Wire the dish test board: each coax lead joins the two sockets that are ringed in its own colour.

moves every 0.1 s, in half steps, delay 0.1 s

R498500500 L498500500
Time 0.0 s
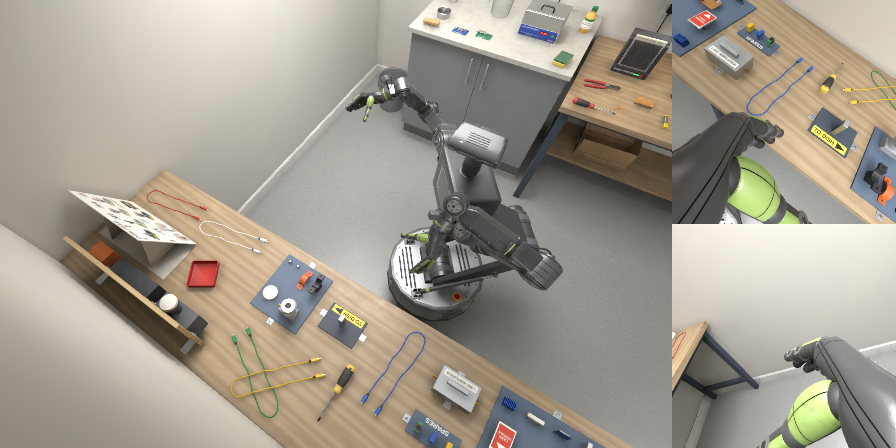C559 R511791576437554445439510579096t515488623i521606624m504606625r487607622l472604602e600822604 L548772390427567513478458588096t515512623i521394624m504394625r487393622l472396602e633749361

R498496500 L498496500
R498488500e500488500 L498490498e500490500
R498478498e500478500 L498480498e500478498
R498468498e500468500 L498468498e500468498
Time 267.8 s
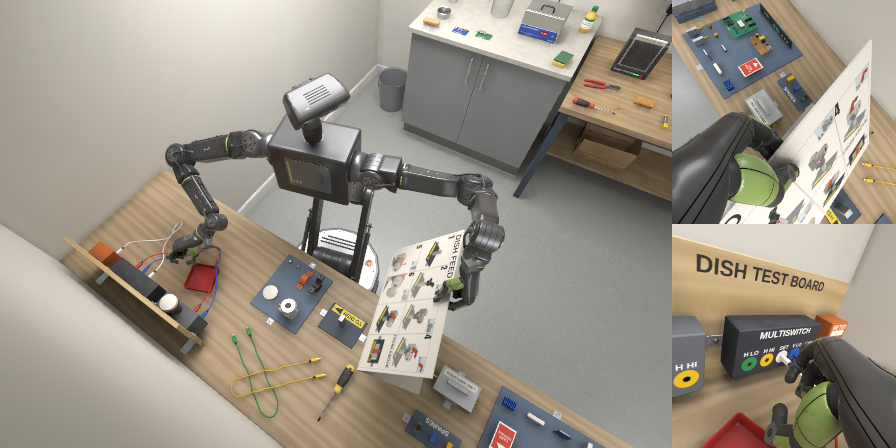C559 R344814403471583452408462490014t518526606i517567608m506543574r490540566l479539559e342761492 L559740339430571500450450571000t522454621i523441624m506448622r490457556l478458551e596733421

R619494436497454512500e513538443
R617492438499456508500e513530441
R610490441501458504500e515526443
R595492449502462502500e514520451
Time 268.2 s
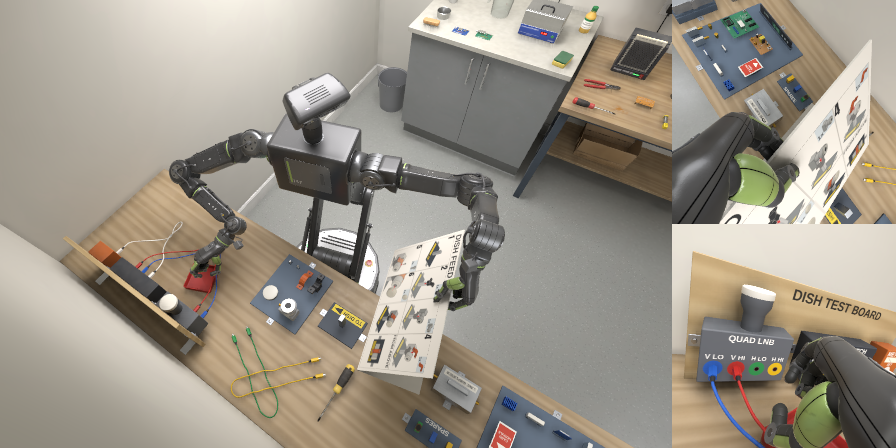C559 R370813388482580443419455462014t518526606i517567608m506543574r490540566l479539559e345770480 L559740339430571500450450571000t522454621i523441624m506448622r490457556l478458551e596733421

R571494463502472500500e511512463
R536496482500484500500
hold
hold
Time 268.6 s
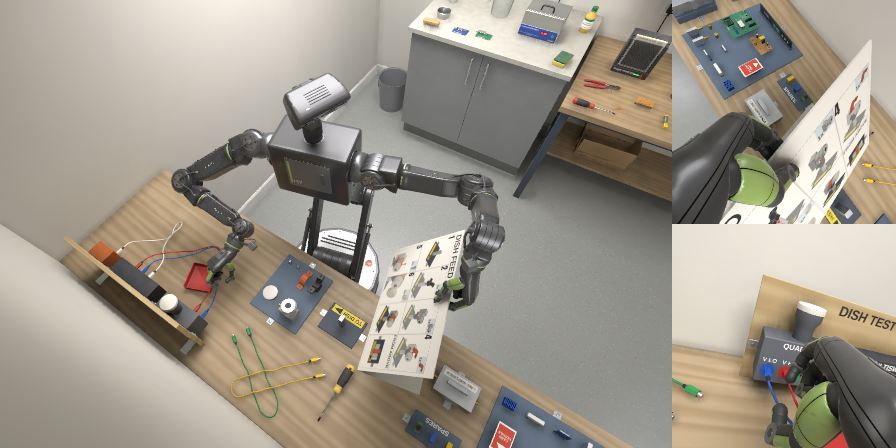C559 R383812381491581441428454448014t518526606i517567608m506543574r490540566l479539559e348773472 L559740339430571500450450571000t522454621i523441624m506448622r490457556l478458551e596733421

R498498502500500498500
R500498502
hold
B500501499
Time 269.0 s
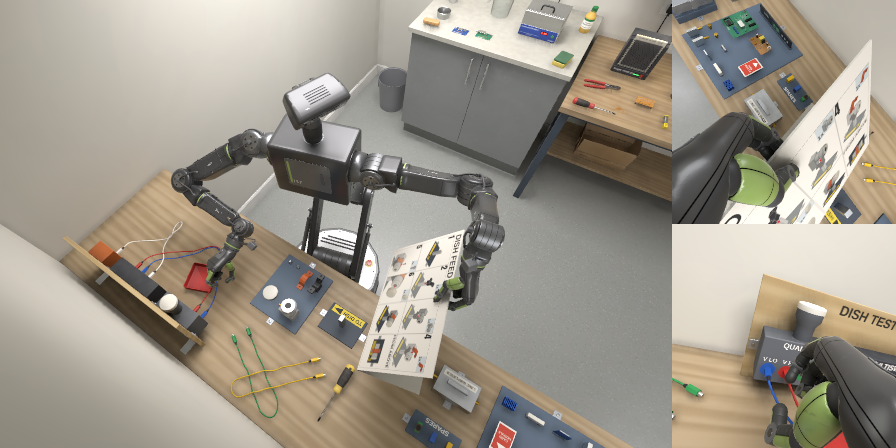C559 R383812381491581442427455448014t518526606i517567608m506543574r490540566l479539559e348773472 L559740339430571500450450571000t522454621i523441624m506448622r490457556l478458551e596733421

B503508492
B509520478
B515533462
B519543451
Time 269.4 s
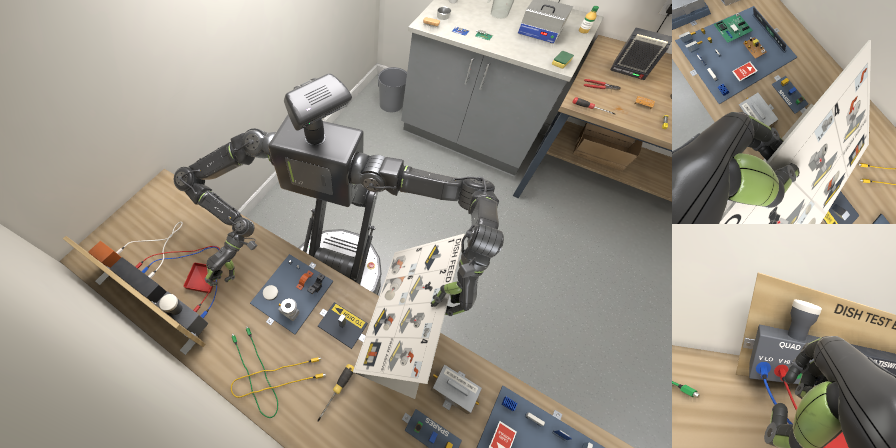C559 R382812383489580442425455452014t518526606i517567608m506543574r490540566l479539559e351773473 L556739334430572503452451573000t522454621i523441624m506448622r490457556l478458551e597733415

B522547446
B523548446
B520543451
B515534461
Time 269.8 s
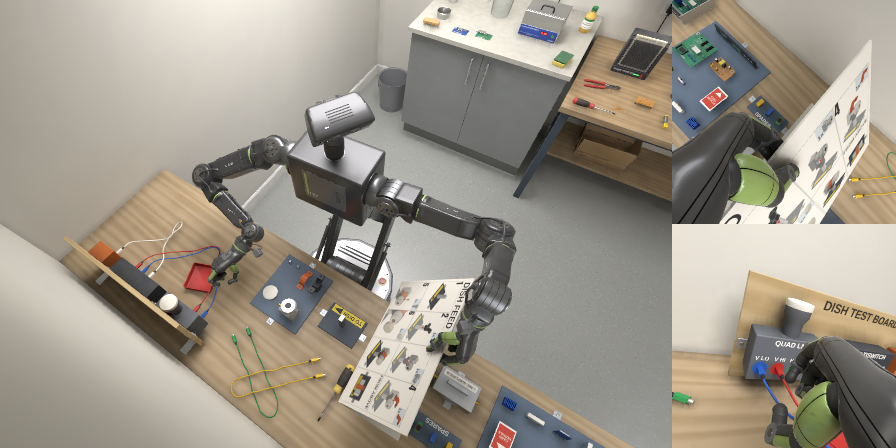C559 R385812380480581445419455464014t518526606i517567608m506543574r490540566l479539559e366773477 L549740304431571515465450579000t522454621i523441624m506448622r490457556l478458551e601733381

B510522474
hold
hold
hold
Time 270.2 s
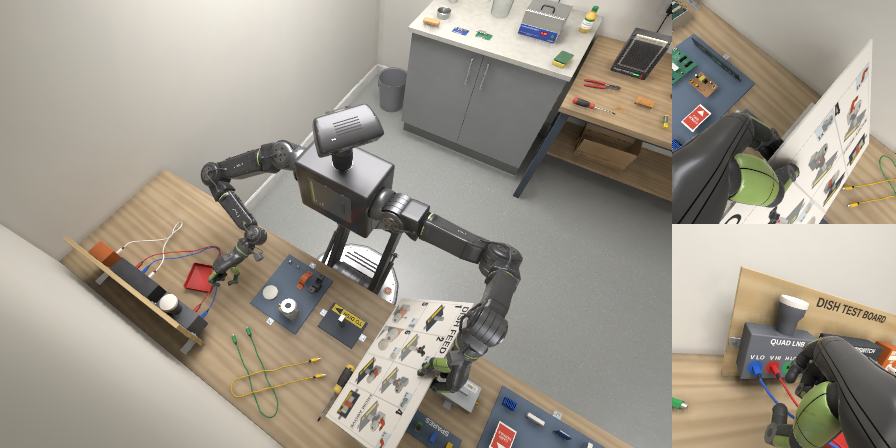C559 R385812380476581446416455469014t518526606i517567608m506543574r490540566l479539559e374772479 L543740294433571519470450581000t522454621i523441624m506448622r490457556l478458551e600733363

hold
hold
hold
hold
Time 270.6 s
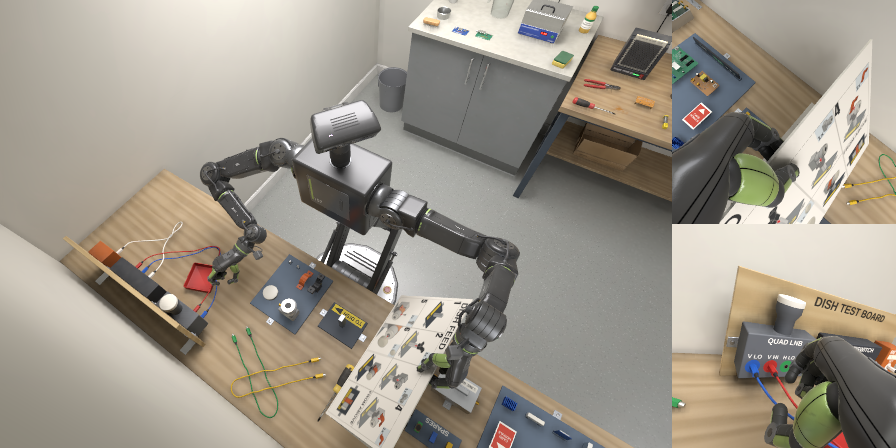C559 R385812381477581446416455469014t518526606i517567608m506543574r490540566l479539559e374773478 L543740295433571519470450581000t522454621i523441624m506448622r490457556l478458551e600733364

hold
hold
hold
R515494474502490500500
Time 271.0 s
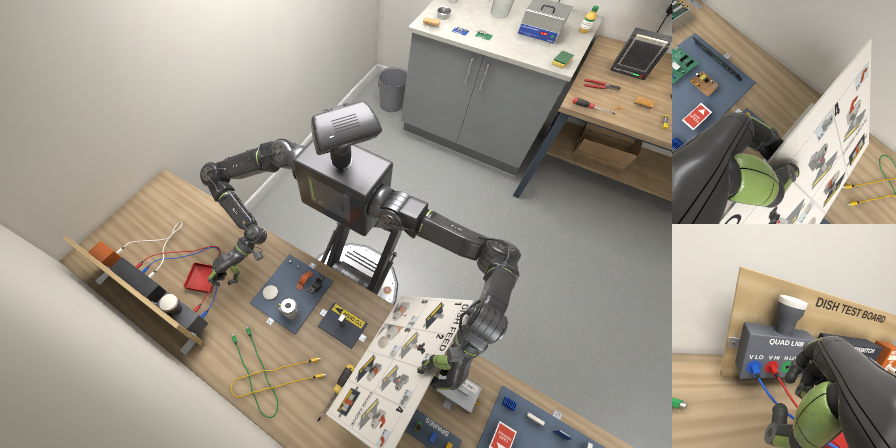C559 R385812381477581446416455469014t518526606i517567608m506543574r490540566l479539559e374773478 L543740295432571519470450581000t522454621i523441624m506448622r490457556l478458551e600733364

R532492440502478500500
R548488409504468501500e502502436
R559486397506460501500e504496424
R570484394506454499500e506490422
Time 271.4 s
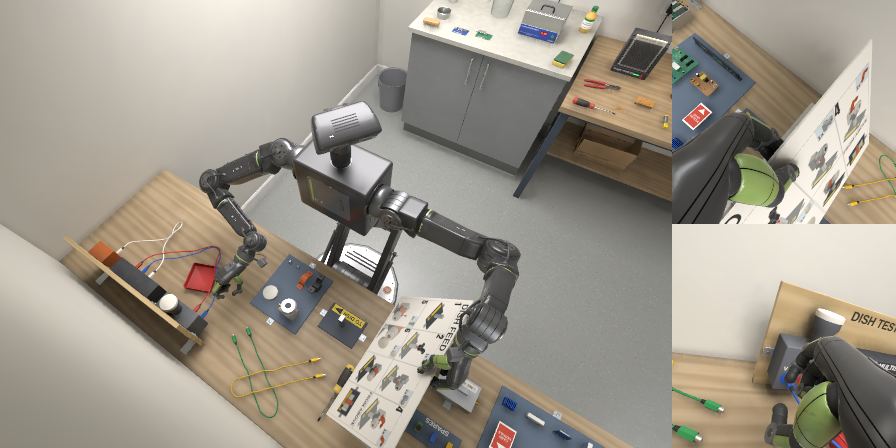C559 R393810366486582445424456453014t518526606i517567608m506543574r490540566l479539559e375774470 L543740294432571519470450581000t522454621i523441624m506448622r490457556l478458551e600733364

R576486397506450497500e508484424
R581490403509448493500e510476423
R588498406513444490500e514470417
R596512413518440488500e521462410
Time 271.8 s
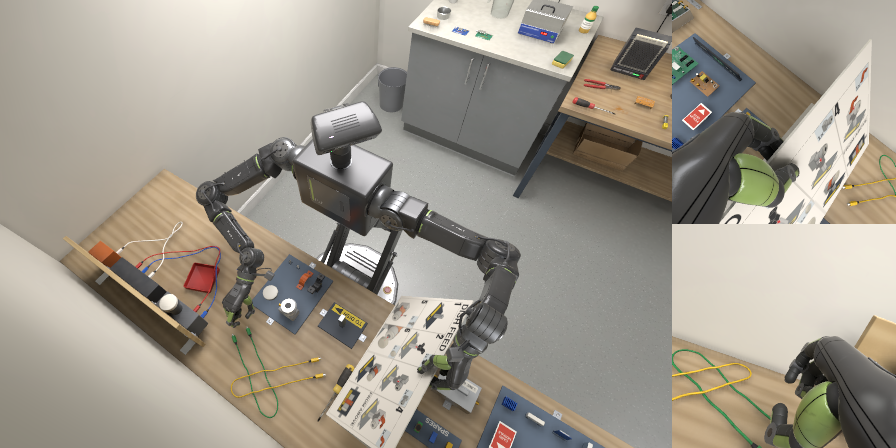C559 R411809343509586449445462426014t518526606i517567608m506543574r490540566l479539559e376770453 L543740294433571519470450581000t522454621i523441624m506448622r490457556l478458551e600733364

R597522421520440488500e528452405
R584528442519448490500e533450411
R568532460517458492500e536448420
R560534469515464492500e544434419
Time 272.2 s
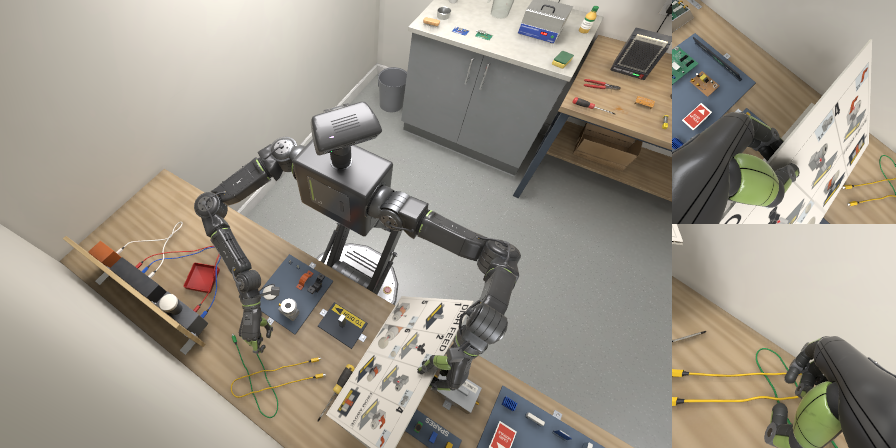C559 R431814328532590471478477405014t518526606i517567608m506543574r490540566l479539559e382761433 L543740294432571519470450581000t522454621i523441624m506448622r490457556l478458551e600733364

R549530476515470494500
R532520484510480497500
R523518491508486499500e539474459
R523520491508486499500e532514472
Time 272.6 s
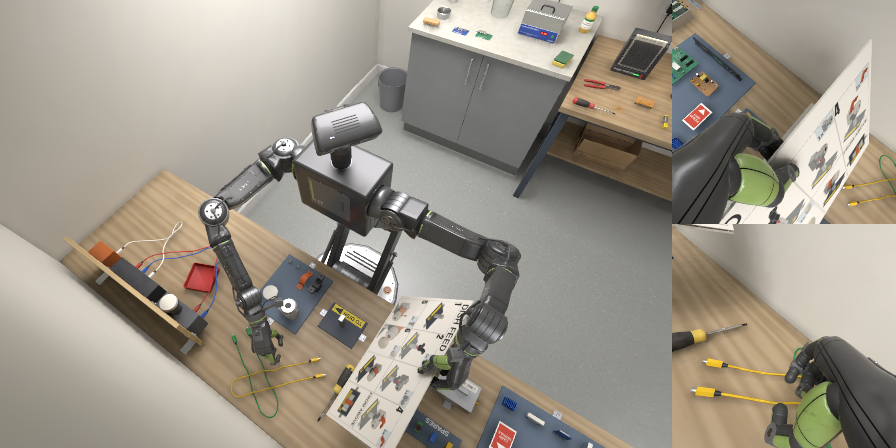C559 R441821324539591486497486401014t518526606i517567608m506543574r490540566l479539559e391748418 L543740294432571519470450581000t522454621i523441624m506448622r490457556l478458551e600733364

R528520489508484497500e526546483
R529522494508484497500e523564491
R529518492506484499500e530564488
R536524488508482499500e547566482
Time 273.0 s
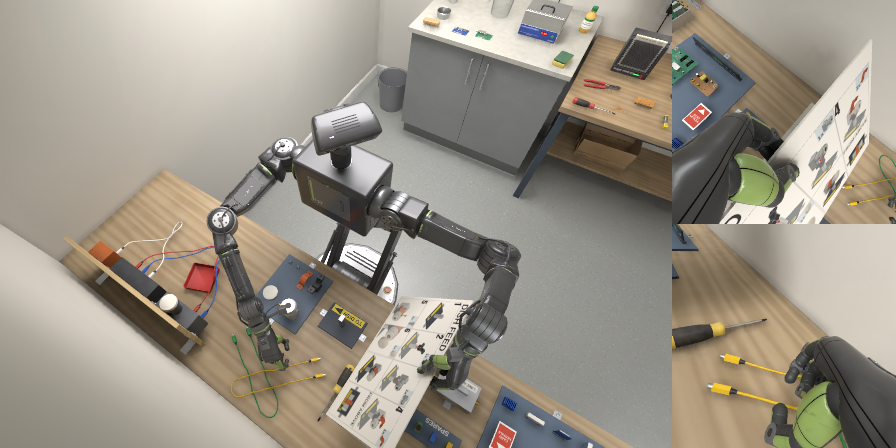C559 R447825321541591496507492401014t518526606i517567608m506543574r490540566l479539559e397755414 L543740294433571519470450581000t522454621i523441624m506448622r490457556l478458551e600733364

R544534483512476500500e574566469
R540532489512478500500
R521514497
R502500502500498500500
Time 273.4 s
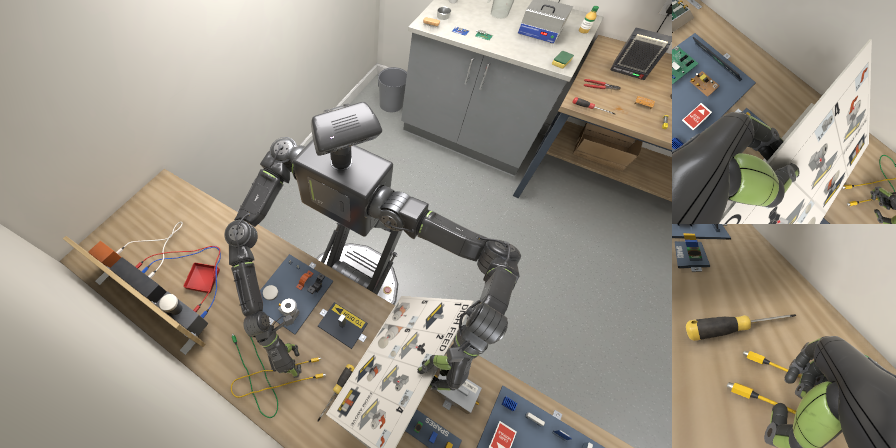C559 R455832318541591510522501402014t518526606i517567608m506543574r490540566l479539559e410768409 L543740294432571519470450581000t522454621i523441624m506448622r490457556l478458551e600733364

hold
hold
R519508506
R541522509e520520499
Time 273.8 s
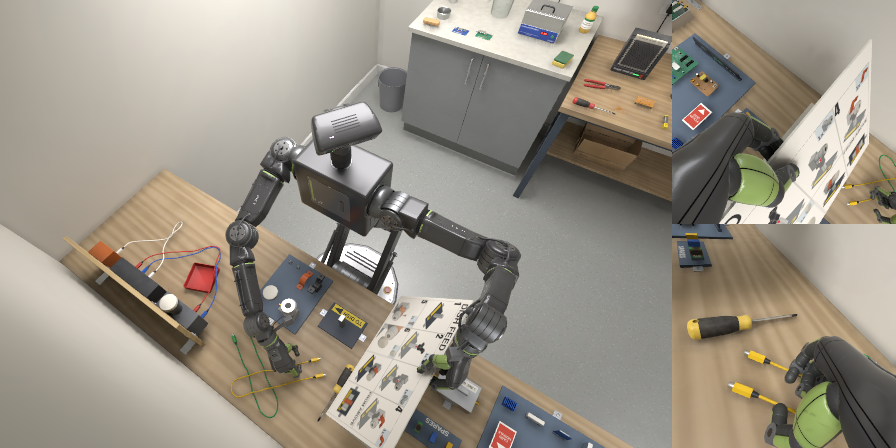C559 R455832319541591509522500402014t518526606i517567608m506543574r490540566l479539559e410768409 L543740295433571519470450581000t522454621i523441624m506448622r490457556l478458551e600733364

R547532512e527528497
R537534509498502500500
R525534507
R517530508
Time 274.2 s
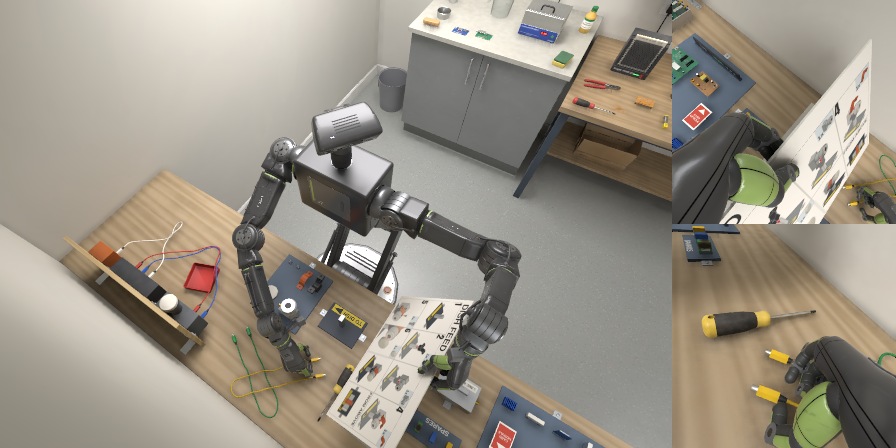C559 R464840320542590509521500402014t518526606i517567608m506543574r490540566l479539559e414773408 L543740294432571519470450581000t522454621i523441624m506448622r490457556l478458551e600733364

R507516507
hold
hold
Rt500505500i501496501
hold
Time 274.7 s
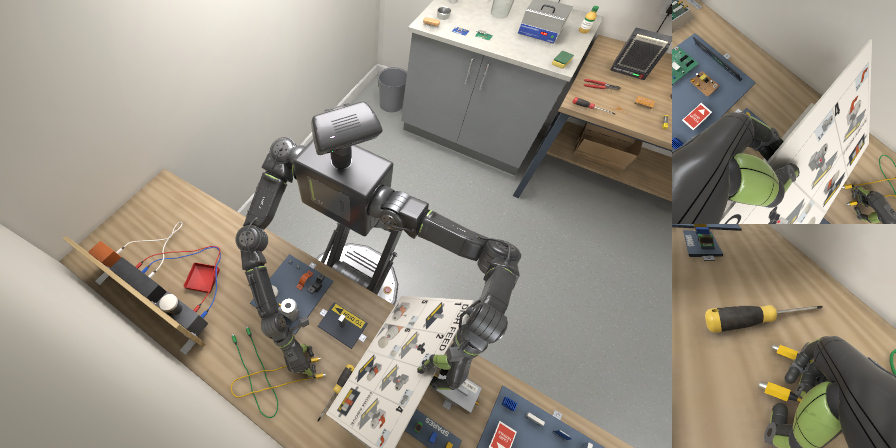C559 R465843320542590508521499402014t518527606i517567607m506543574r490540566l479539559e417775408 L543740295432571519470450581000t522454621i523441624m506448622r490457556l478458551e600733364

R499502504i500496500
Ri500495500
hold
Rt499502501i500496501
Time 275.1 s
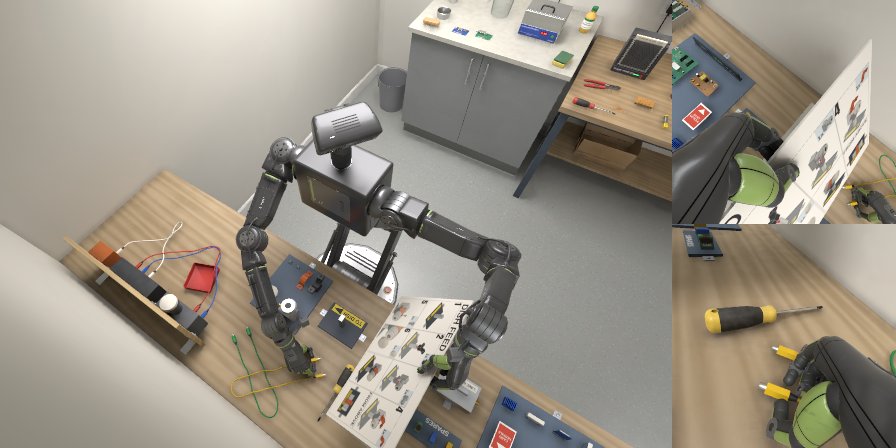C559 R466843320542590508521499402007t518531606i518562607m506543574r490540566l479539559e417775408 L543740294432571519470450581000t522454621i523441624m506448622r490457556l478458551e600733364

Rt499503501i500496501
Ri500496500
Rt500499500i500499500
Rt500505497i501495497m500500499r500500499l500500499
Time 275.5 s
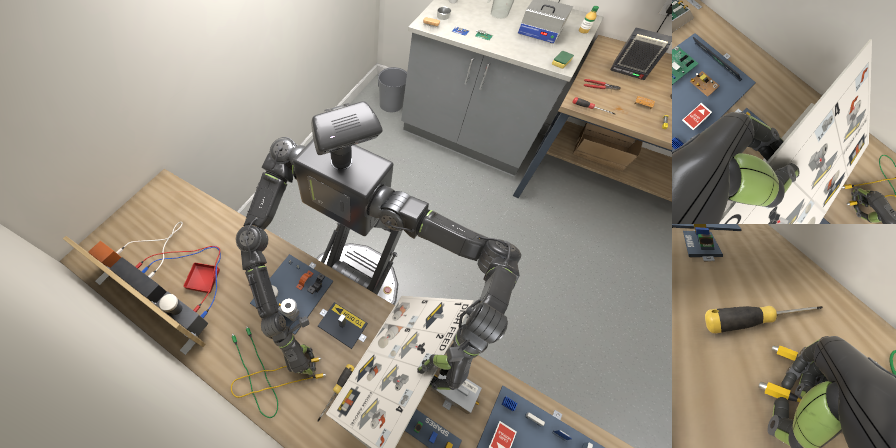C559 R466843320542590508521499402003t518533607i518558608m506543574r490540566l479539559e417775408 L543740295432571519470450581000t522454621i523441624m506448622r490457556l478458551e600733364

Rt501510494i502490494m500500497r500500497l500500497
Rt502514492i503487492
Rt501512494i502488494m500500497r500500497 L499496504
Rm500500497r500500497l501501498
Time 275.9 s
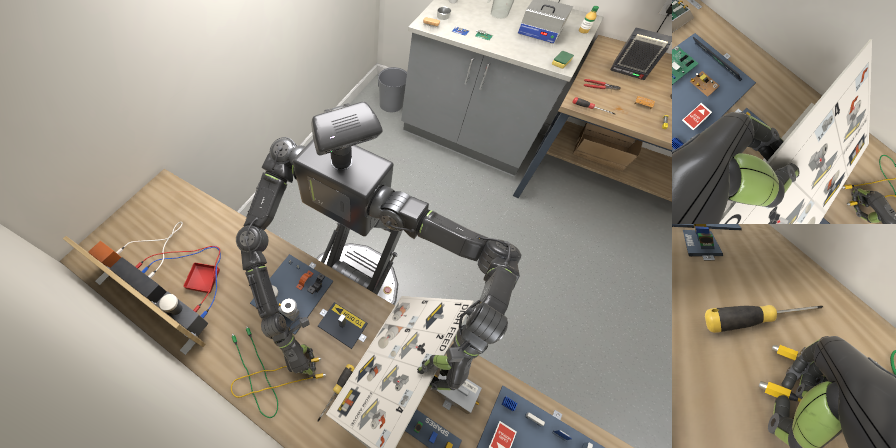C559 R466843320542590508521499402001t518535605i519557606m506543571r490540563l479540557e417775408 L543740294432571519470450581000t522454621i523441624m506448622r490457556l478458551e600733364

Rm500500497l501501498
Rt501512494m500500497r500500497l501501498
Ri503488494m500500497l500500498
R498494504t501513493i503487493m500500497r500501497l500500498
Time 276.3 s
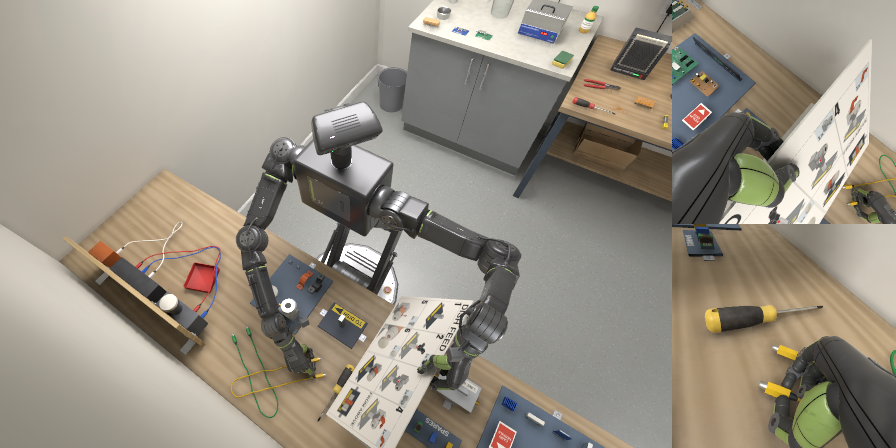C559 R466843320542590508521499402001t518535605i519557607m507543568r490540560l479541554e417775408 L543740294432571519470450581000t522454621i523441624m506448622r490457556l478458551e600733364

R493468505t501514493m500501498r500501499
R487436504498500500500t501514492i503486492m500501500e467476504
R491398505488500497500t501515491e446462511
R501376508483498494500t501514492m500500499r499501499e440446515
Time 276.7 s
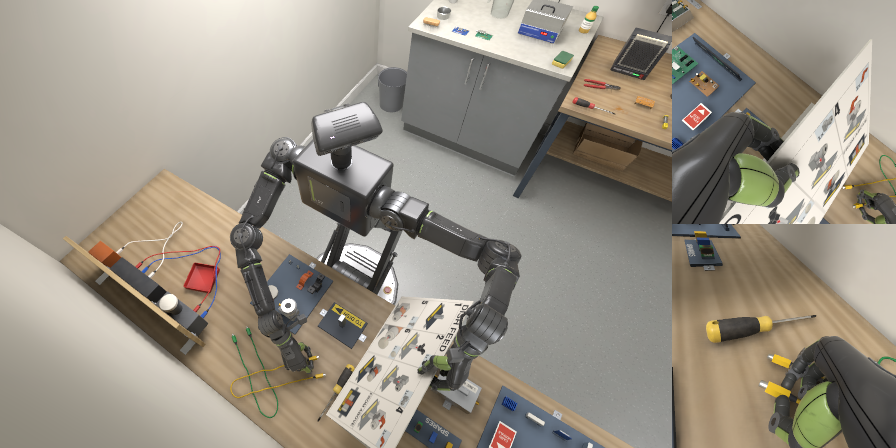C559 R464834320542591507521498402001t518535606i519557607m507544565r490541558l479541553e413772409 L543740294432571519470450581000t522454621i523441624m506448622r490457556l478458551e600733364

R507364511479498493500l500501499
R511364511477498493500t502516491i504484490m500500498r500501498
R511366511477498493500t502518490i504482489r500501499
R511366511477496491500t502519489i504482488e468444514
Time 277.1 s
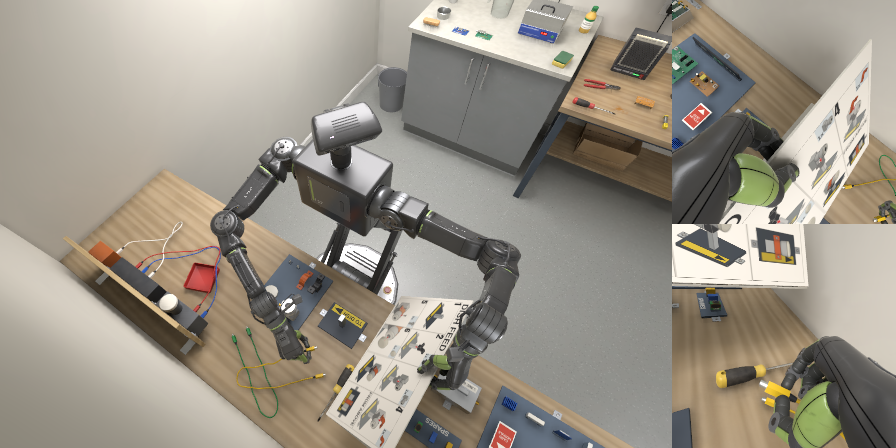C559 R466805321546588492522480404000t518535606i518557608m507544564r490542557l478541552e400760413 L543740294432571519470450581000t522454621i523441624m506448622r490457556l478458551e600733364

R511366511477496491500t502518490i504483489m500501499r500501499l500500499e474446513
R509366511477498491500t501516491i503484490e481450510
R509364511477498491500e482452512
R511364511477496493500e489454509
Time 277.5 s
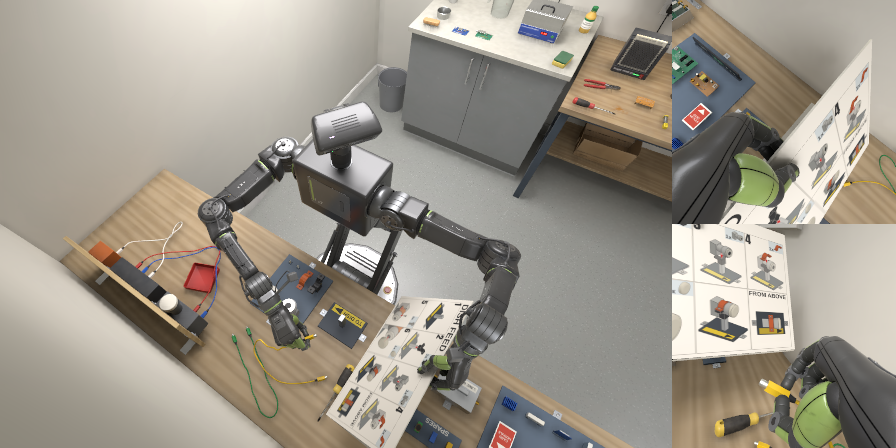C559 R468776322552583478522463410001t518535606i519556608m507545563r490543556l478541551e393748417 L543740294432571519470450581000t522454621i523441624m506448622r490457556l478458551e600733364

R511366509477496493500i503484489e495454505
R511366509477496491500
R511368509479496491500
R509364509477498491500
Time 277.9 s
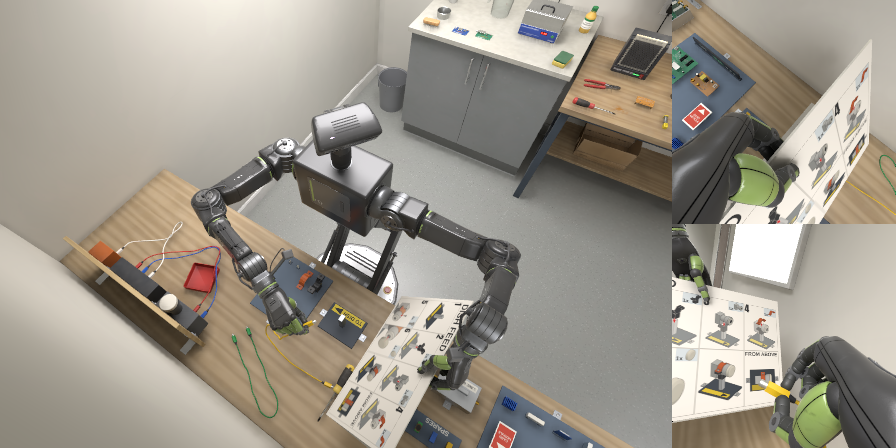C559 R471747324557575466522447418001t518535606i518557609m507545563r490543556l478541551e391738419 L543740294433571519470450581000t522454621i523441624m506448622r490457556l478458551e600733364

R509366511477498491500e506458501
R511366511477496491500e510456497
R511364509475496493500
R511366509475496493500e519458494
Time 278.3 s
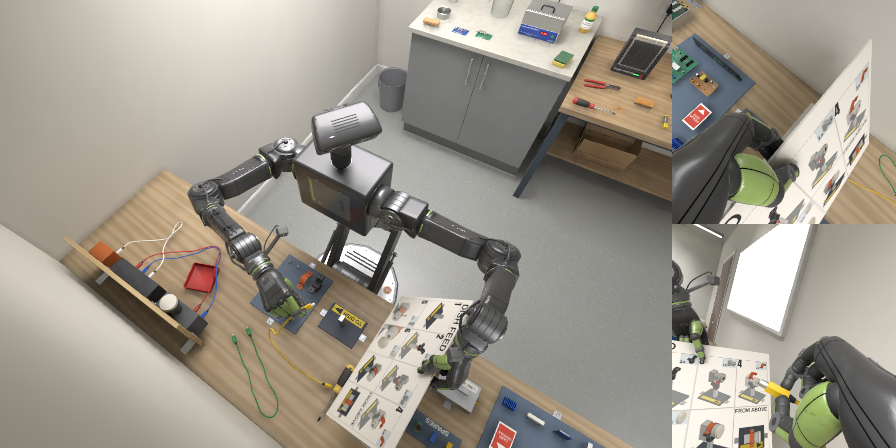C559 R473717325562565456520433429001t518535606i518557608m507545563r490543556l478541551e391729419 L543740294432571519470450581000t522454621i523441624m506448622r490457556l478458551e600733364

R511366509477496491500e523456493
R511366511477496491500
R511364511475496491500
R509366511477498491500t502517490i504483487
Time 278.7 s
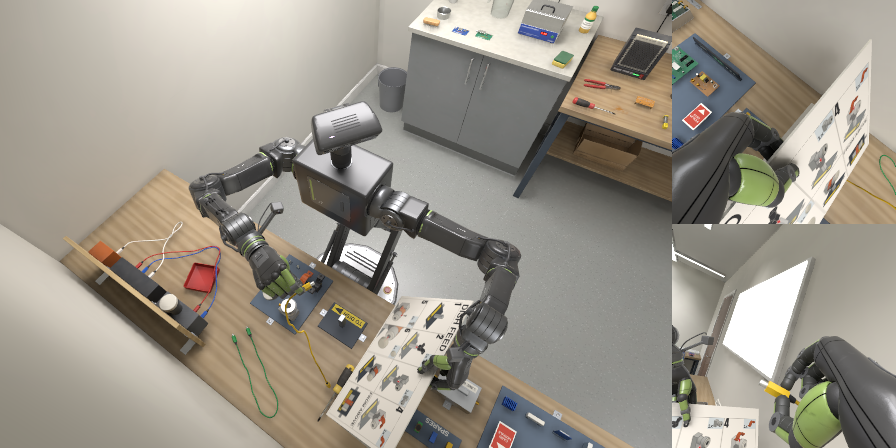C559 R476688326567553447518420442001t518535606i518557608m507545563r490543556l478541551e396720418 L543740294432571519470450581000t522454621i523441624m506448622r490457556l478458551e600733364

R502368516477500491500t502516491i504484488e538460487
R489376527479504493500e524454505
R453412551486516498500t502519488i505481486
R416448574496530499500e441448587
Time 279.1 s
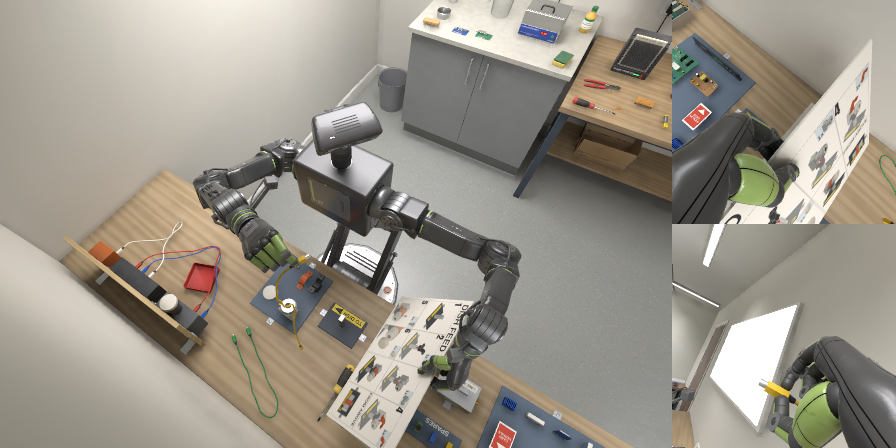C559 R475662330568541439513412455001t519535606i518556608m507545563r490543556l478541551e402712416 L543740294432571519470450581000t522454621i523441624m506448622r490457556l478458551e600733364

R394484585502538500500
R390504587506538503500t502522485i505479483
R395514583510538503500t503525483i506477480
R399514582512538503500t503528480i507474477
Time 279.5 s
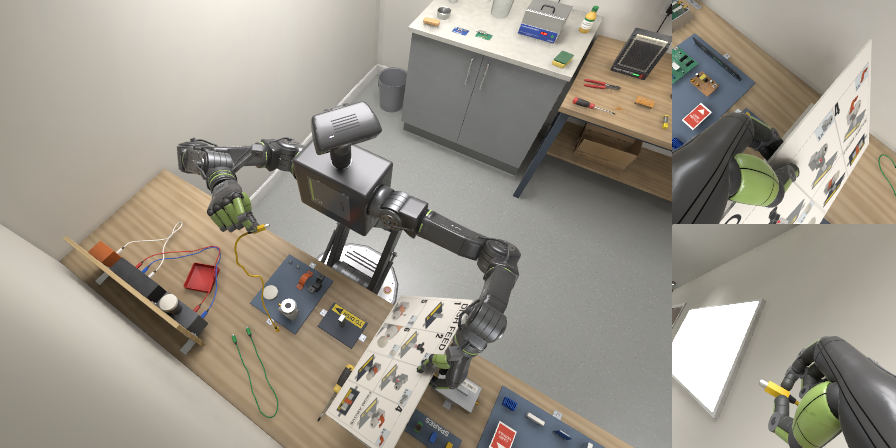C559 R452659347549543424502413452001t519535606i518556608m507545563r490543556l478541551e388704439 L543740295433571519470450581000t522454621i523441624m506448622r490457556l478458551e600733364

R399512582512538503500t504530476i508472474e463500600
R397512584510538503500t504531475i508472473e471502599
R397512584510536501500i508471472e478508594
R394512585512536502500
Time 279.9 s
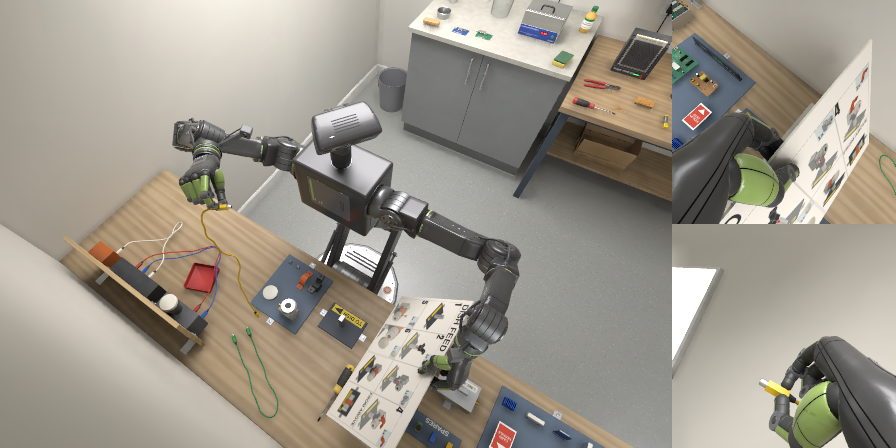C559 R429662364525549417488416447000t519536607i518557608m507545563r490543556l478541551e379705461 L543740294432571519470450581000t522454621i523441624m506448622r490457556l478458551e600733364

R395512583512538502500
R397512582510538501500
R399512580510536499500e495518570
R404512577510534499500e498518562
